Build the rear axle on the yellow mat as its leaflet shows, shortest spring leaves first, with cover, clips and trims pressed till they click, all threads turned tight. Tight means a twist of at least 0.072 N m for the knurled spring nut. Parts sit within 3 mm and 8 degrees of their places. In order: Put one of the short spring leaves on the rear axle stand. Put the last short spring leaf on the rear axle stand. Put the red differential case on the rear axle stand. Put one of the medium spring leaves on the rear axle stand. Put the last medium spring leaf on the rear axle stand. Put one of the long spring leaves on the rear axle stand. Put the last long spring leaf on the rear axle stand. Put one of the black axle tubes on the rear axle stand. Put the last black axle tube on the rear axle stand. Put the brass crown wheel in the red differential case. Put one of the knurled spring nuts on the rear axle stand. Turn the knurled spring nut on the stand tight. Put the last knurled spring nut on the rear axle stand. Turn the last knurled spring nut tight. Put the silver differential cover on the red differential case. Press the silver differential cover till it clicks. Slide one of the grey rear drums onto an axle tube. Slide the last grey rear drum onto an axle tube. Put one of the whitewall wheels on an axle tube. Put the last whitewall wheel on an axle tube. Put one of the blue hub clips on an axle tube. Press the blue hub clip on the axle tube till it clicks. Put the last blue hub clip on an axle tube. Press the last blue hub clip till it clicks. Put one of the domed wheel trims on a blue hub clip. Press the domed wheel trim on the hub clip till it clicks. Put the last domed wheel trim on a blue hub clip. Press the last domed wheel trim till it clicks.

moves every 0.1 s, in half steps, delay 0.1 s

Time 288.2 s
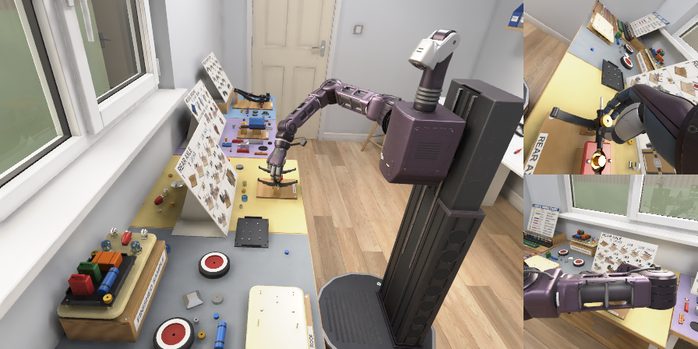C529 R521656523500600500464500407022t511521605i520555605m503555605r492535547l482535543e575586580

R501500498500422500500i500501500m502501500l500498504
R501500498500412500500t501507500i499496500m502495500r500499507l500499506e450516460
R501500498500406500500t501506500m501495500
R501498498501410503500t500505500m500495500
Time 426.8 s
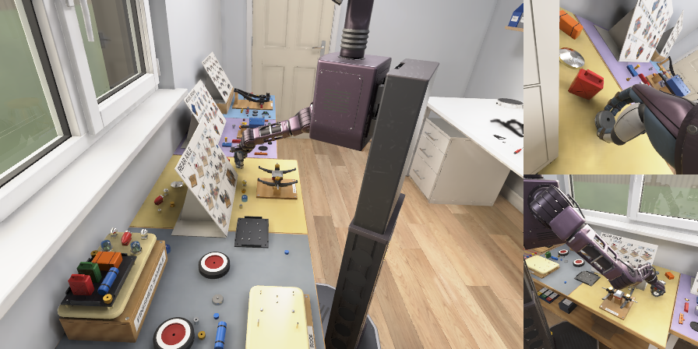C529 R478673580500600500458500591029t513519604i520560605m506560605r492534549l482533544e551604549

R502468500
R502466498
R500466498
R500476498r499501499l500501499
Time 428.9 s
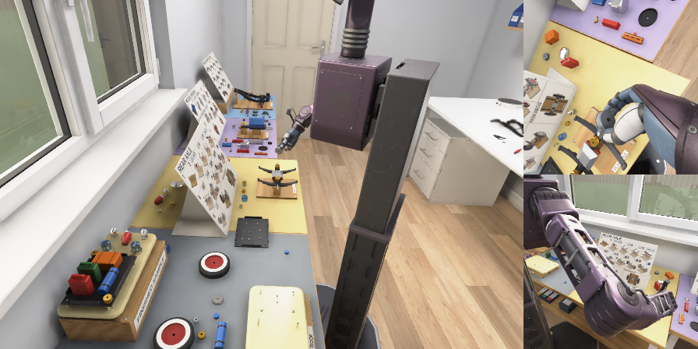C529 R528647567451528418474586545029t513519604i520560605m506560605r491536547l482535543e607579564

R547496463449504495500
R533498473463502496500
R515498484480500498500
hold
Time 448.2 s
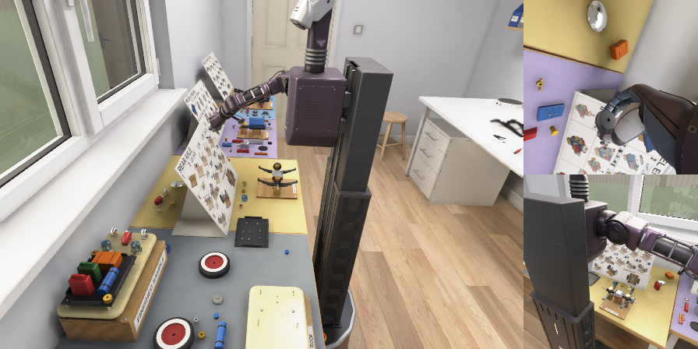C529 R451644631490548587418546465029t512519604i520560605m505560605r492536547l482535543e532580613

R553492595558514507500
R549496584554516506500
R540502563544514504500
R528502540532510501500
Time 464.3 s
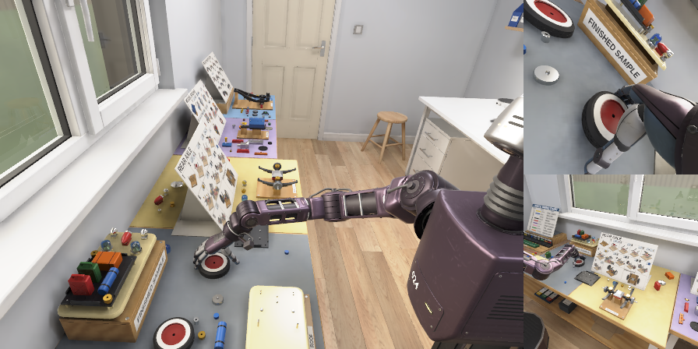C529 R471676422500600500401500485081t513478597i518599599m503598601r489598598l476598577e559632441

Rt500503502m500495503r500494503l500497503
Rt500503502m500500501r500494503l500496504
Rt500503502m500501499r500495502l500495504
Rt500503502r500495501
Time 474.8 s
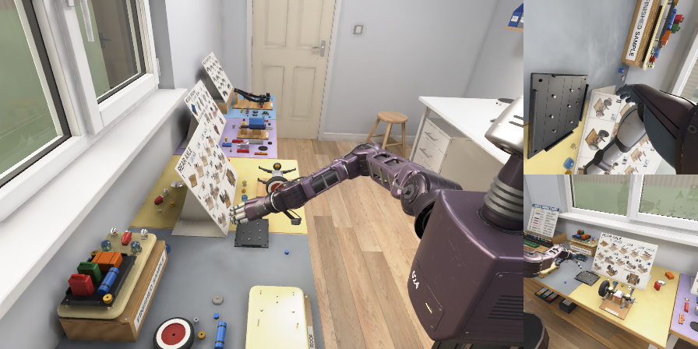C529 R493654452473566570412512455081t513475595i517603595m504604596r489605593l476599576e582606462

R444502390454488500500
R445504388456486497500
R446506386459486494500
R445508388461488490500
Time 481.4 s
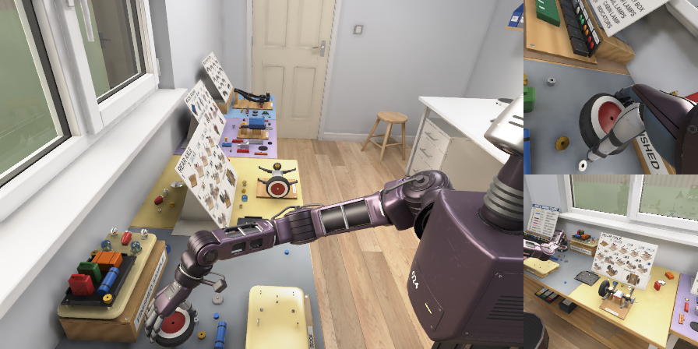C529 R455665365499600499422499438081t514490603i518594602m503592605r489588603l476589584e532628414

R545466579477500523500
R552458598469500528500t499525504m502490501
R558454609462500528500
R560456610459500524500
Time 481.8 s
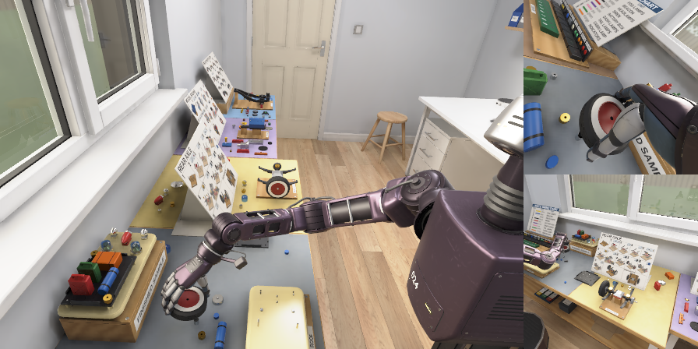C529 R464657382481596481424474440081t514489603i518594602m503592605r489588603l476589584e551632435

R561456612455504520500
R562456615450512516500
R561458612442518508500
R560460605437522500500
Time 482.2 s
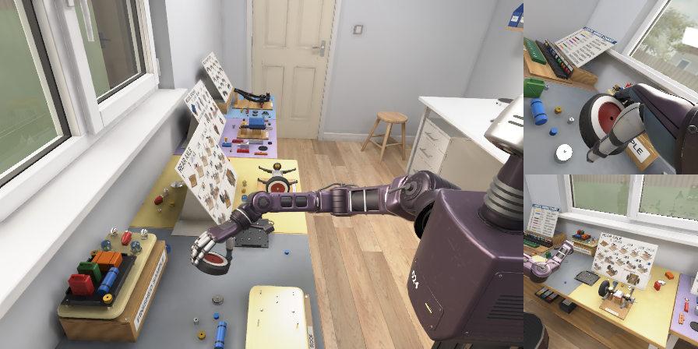C529 R476647406467581452427446459081t513489603i518594602m504592605r489588603l476589584e574631448

R556466595435522490500
R554470583433522483500
R552474572431520478500
R552478563433514474500
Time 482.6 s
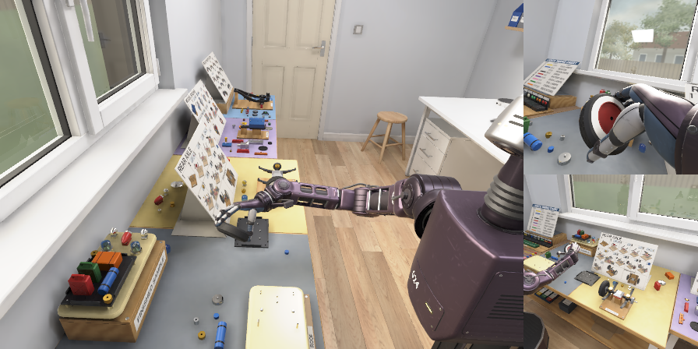C529 R488639424462555426419442499081t513489603i518594602m504592605r489588603l476589584e590634448

R552482557435506475500
R552484548441502480500i498487504m501491501
R544488536453498489500e521524481
R536494524465494496500e507532473
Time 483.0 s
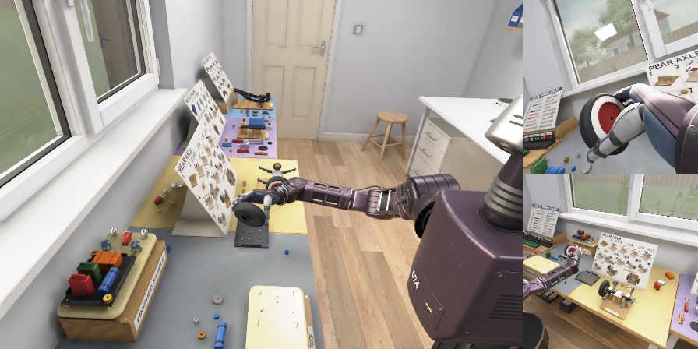C529 R499634435464524410411461525081t513489603i518594602m504592605r489588603l476589584e597636447

R519498512480496500500e500522480
Re497508492
hold
R501500498
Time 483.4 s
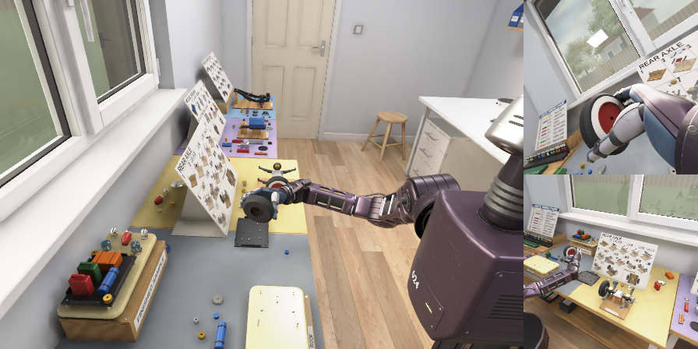C529 R503633438466513407411464527081t513489603i517594602m504592605r489588603l476589584e597639444

hold
B500497500
B499492500
B498486500
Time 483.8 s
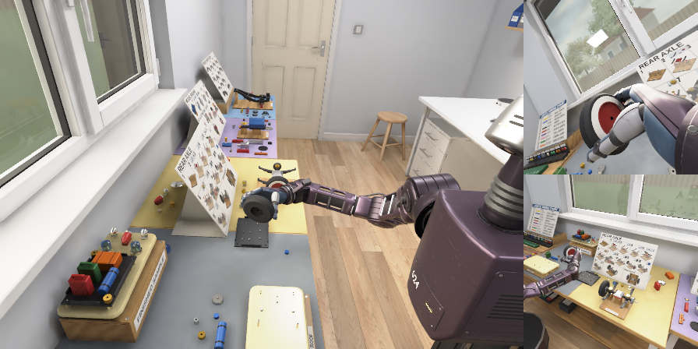C529 R503633439466513407411464527081t513489603i517594602m504592605r489588603l476589584e598639445

B497480500
B497475500
B496469500
B496464500
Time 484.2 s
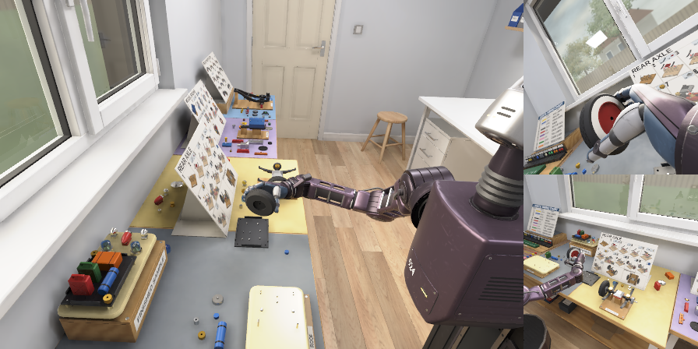C529 R505633449466513407411464527081t513489603i517594602m504592605r489588603l476589584e599639456

B495460500
B494456500
B494452500
B493448500
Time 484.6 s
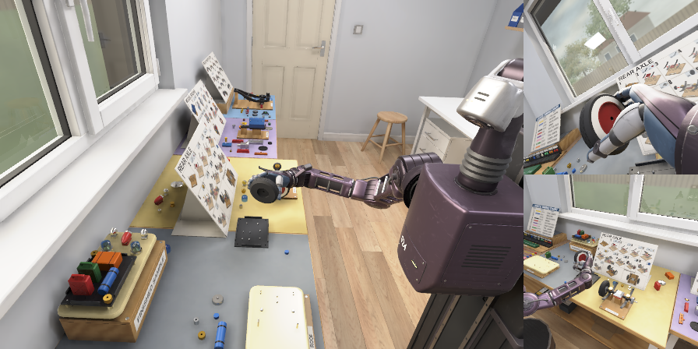C529 R508633468466513407411464527081t513489603i517594602m504592605r489588603l476589584e603639475

B493444500
B493442500
Rt501526504i499488504 B492440500
B492438500
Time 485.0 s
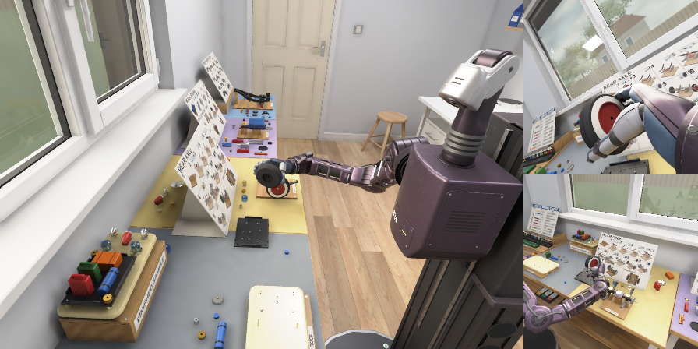C529 R512633493466513407411464527081t513489603i517594602m504592605r489588603l476589584e607639500

B492438499
B492437499
B492437500
B492437500
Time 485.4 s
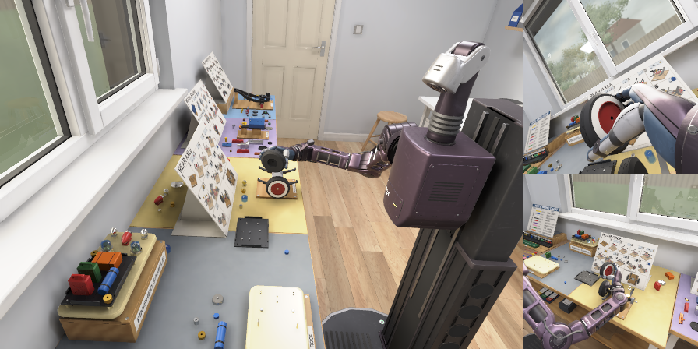C529 R517633521466512407411464528081t513490603i517595602m504592604r489589603l476589584e612639527

B492437500
B492439500
B492441500
Rr501497501 B493444500
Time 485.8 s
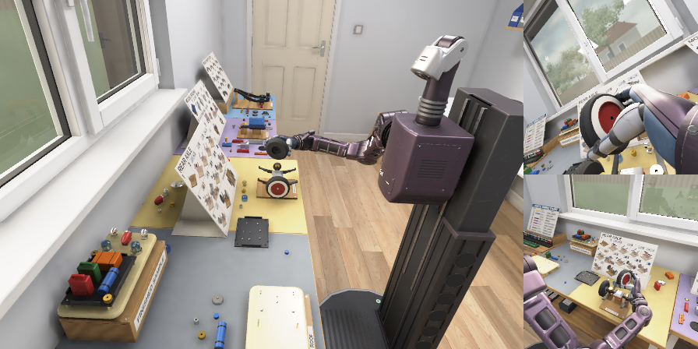C529 R522633547466512407411464528081t513490603i517595602m504592604r489589603l476589584e616639553

B494447500
B494450500
B494454500
B494458500
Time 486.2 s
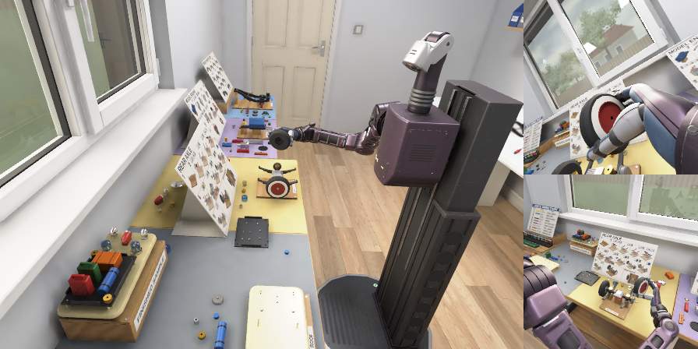C529 R525633569466513407411464528081t513490603i517595602m504592604r489589603l476589584e620639575

B495463500
B496468500
B497474500
B497479500
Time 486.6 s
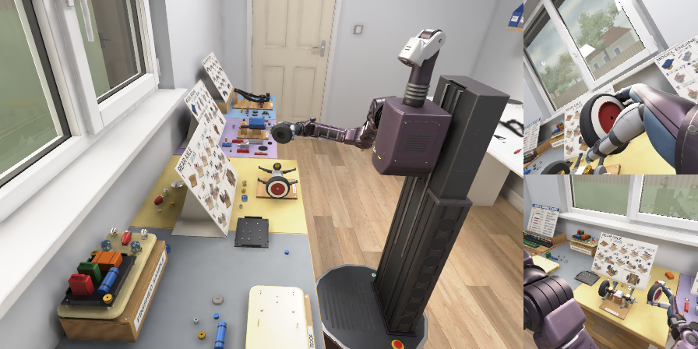C529 R528633583466512407411464528081t513490603i517595602m504592604r489589603l476589584e622639589

B498484500
B499490500
hold
hold
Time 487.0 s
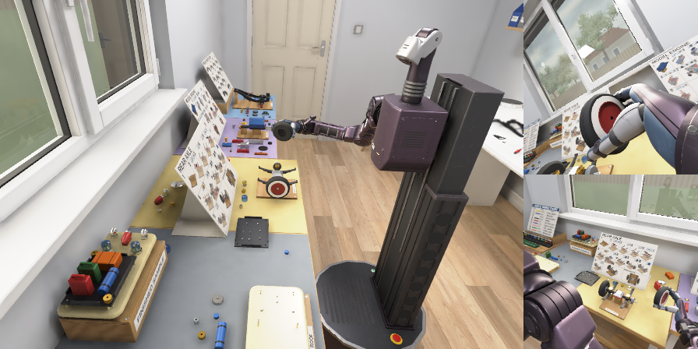C529 R528633588466512407411464528081t513490603i517595602m504592604r489589603l476589584e623639594

hold
hold
hold
R498510488496496490500
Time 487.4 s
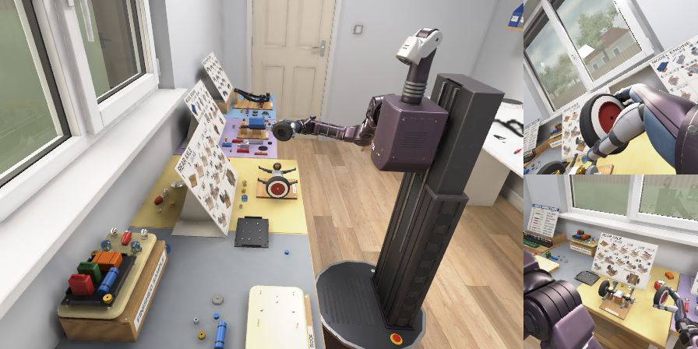C529 R528633588466512407411464528081t513490603i517595602m504592604r489589603l476589584e623639594

R496524472490492476500
R502548460485486463500
R508568454482480456500
R511578453482478456500t499526504m501491501r501496501
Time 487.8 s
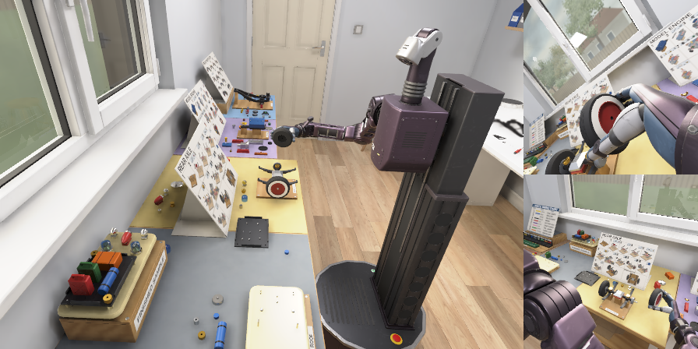C529 R529643580478509403403489521081t513490603i517595602m504592604r489589603l476589584e623637595

R505576457485482459500
R490570461486486462500
R476560470488490467500
R467544480492494477500
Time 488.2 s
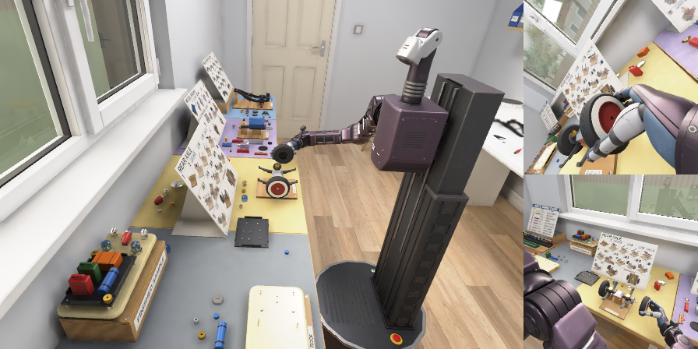C529 R528657572491502400402518509081t513490603i518595602m504593604r489589603l476589584e617638595

R467530486496496483500
R480514492498498490500e474496500
hold
hold
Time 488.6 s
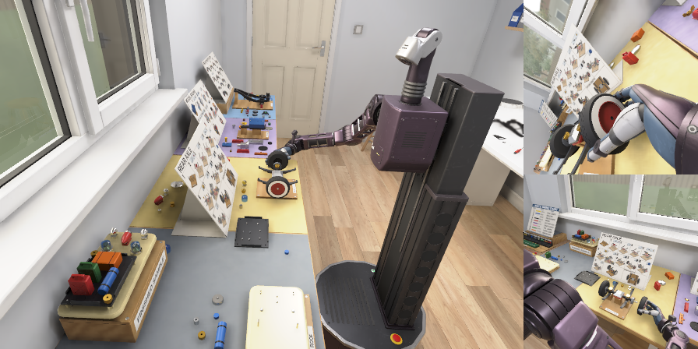C529 R523662571493499400404526506081t513490603i518595602m504593604r489589603l476589584e610638594

hold
hold
R497498497
R494498493502500501500
R494498489t501526504
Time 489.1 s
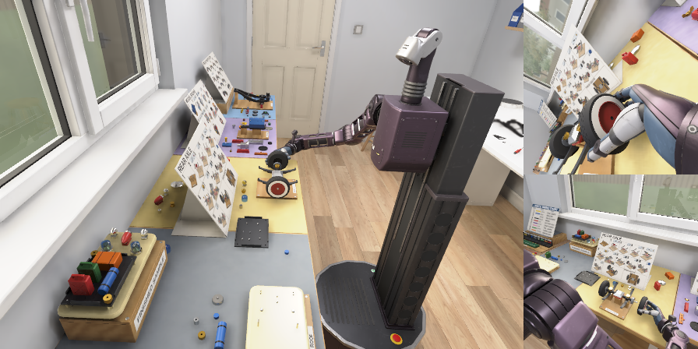C529 R523662570493500400404526507081t513490603i518595602m504593604r489589603l476589584e610638594

R496498488
R499498487
R501498487
R501498487
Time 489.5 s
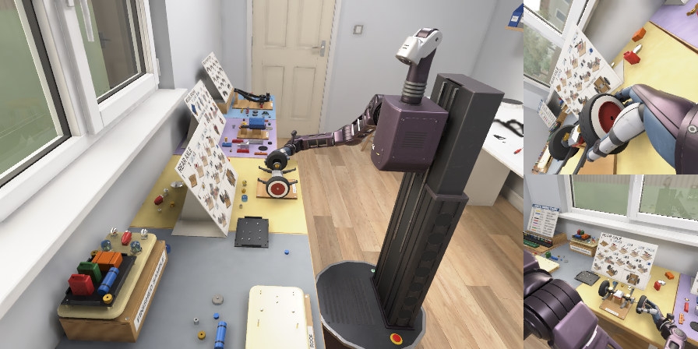C529 R522662568493500400404526507081t513490603i518595602m504593604r489589603l476589584e610639594

R499498487
R499500487
R499500487
R500500485
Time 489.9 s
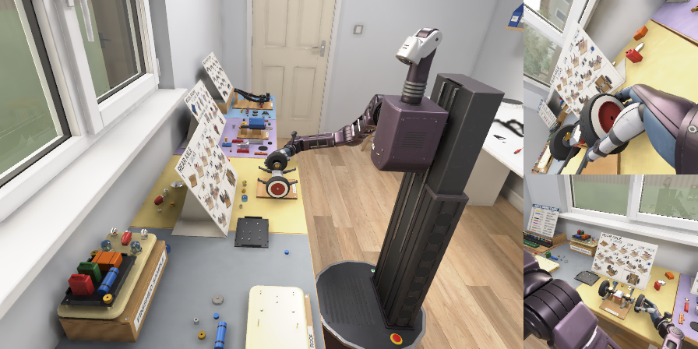C529 R522662566493500400404525507081t513490603i518595602m504593604r489589603l476589584e611639593

R502498486
R501498487
R498498484
R499498487
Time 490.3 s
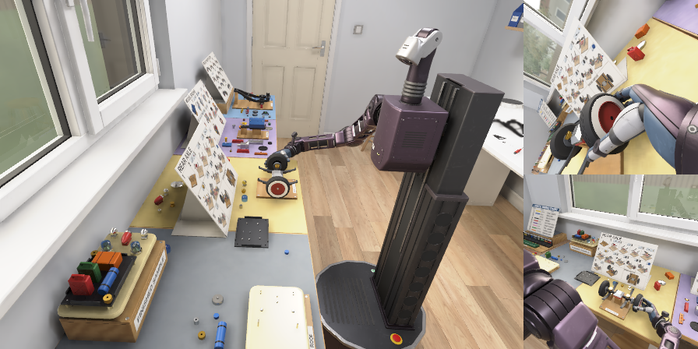C529 R522661563493500400404525507081t513490603i518595602m504592604r489589603l476589584e611640593

R499500487
R499500487
R500498485
R500498485
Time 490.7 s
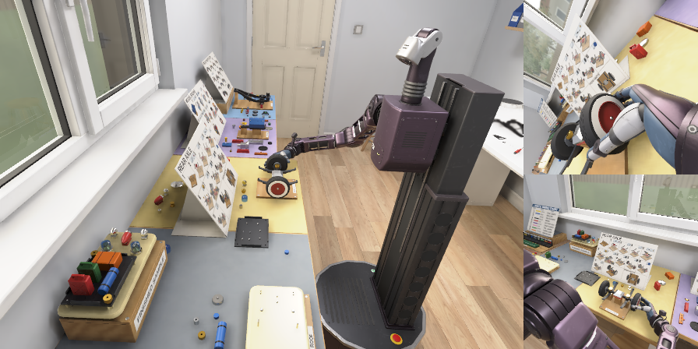C529 R522661561493500400404525507081t513490603i518595602m504592604r489589603l476589584e612640592

hold
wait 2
R500500496t500517504i499492503m501494501r500497501
Rt500504501i500498501m500499500r500499500
Rt500499499i500501499m500502499r500502499l500502499
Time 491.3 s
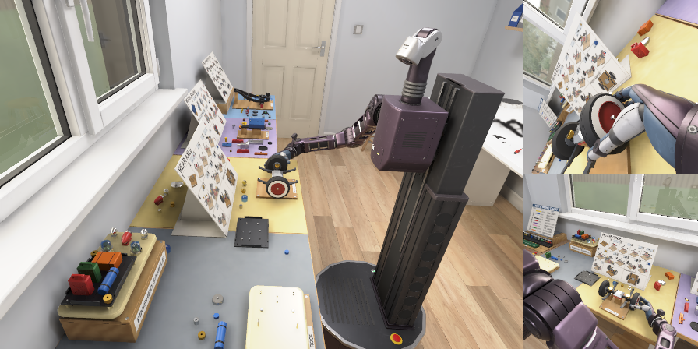C529 R522662560493500400404525507081t513489603i518595602m504593604r489589603l476589584e612640592

Rt500498499i500503498m500504498r500504498l500504497
R500498496t500495497i500506496m500506496r501505497l500507495
Rt501490494i500508494m500508494r501508495l500507495
Rt497491494i500504497r500509495
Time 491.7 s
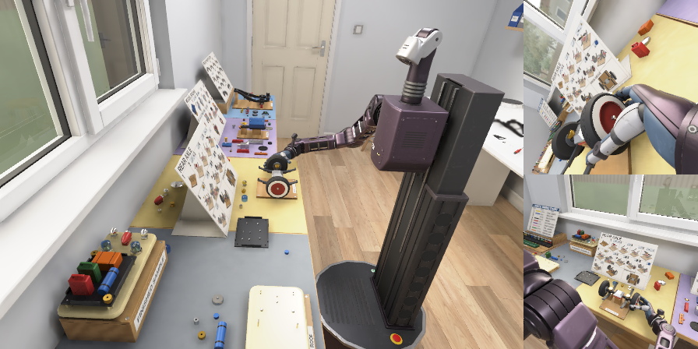C529 R522661559493500400404525507081t514485601i518600599m503598601r489593601l476595580e612641592

Rt498495496i500501499m500503498r500508495l500502498
R500500506t499499499i500498501
R502500527
R502500546
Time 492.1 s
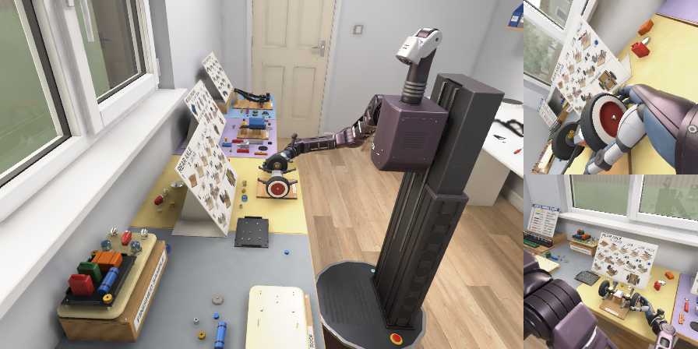C529 R522661560493500400404525507081t512478596i518602597m503602598r490602595l477597579e612640592

R503500551
R502498542
R502498522
hold
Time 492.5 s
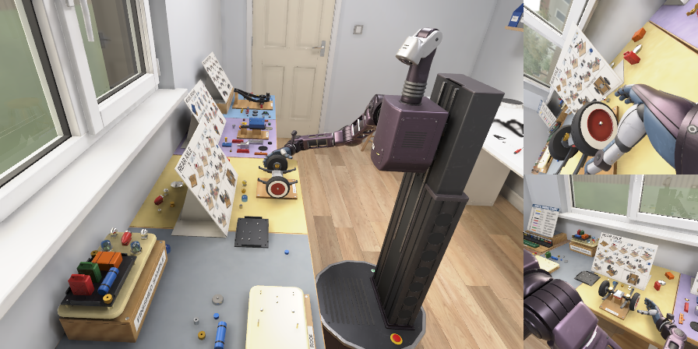C529 R522661570493500400404526507081t512478596i518601597m503602598r490602595l477596579e610639594

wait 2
Ri500499501
Rt500503502i501496503m500497501r500488504l499500500
Rt501507505i502492506m501493504r500456501l501478510
Rt500510506i502490506m502490506r501439481l504448502
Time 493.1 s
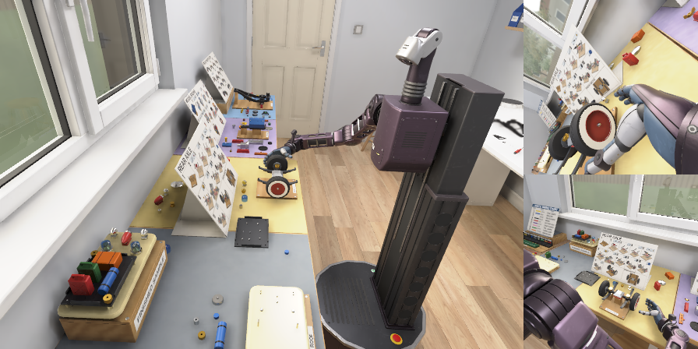C529 R522661570493500400404525507081t512480598i519598600m504599600r489586599l477592583e610639594

Rt502509505i501491505m502491506r502447460l506440478
Rt501506503r502475463l504461461
Rt500503501r501493481l502487470
Rl500499488
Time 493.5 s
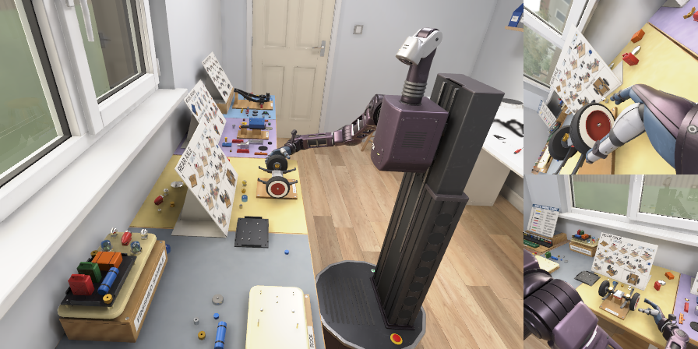C529 R523661570493500400404525507081t514489603i520589604m506590605r491534560l482533554e610639594

Rt499503501i500498501m500497500r500500496l500500496
R491482501505500493500t500514502i500486501m500487500r500500496
R477460503510496487500t500513501m500488500
R464436498518494482500t500512500i500489500m500489500
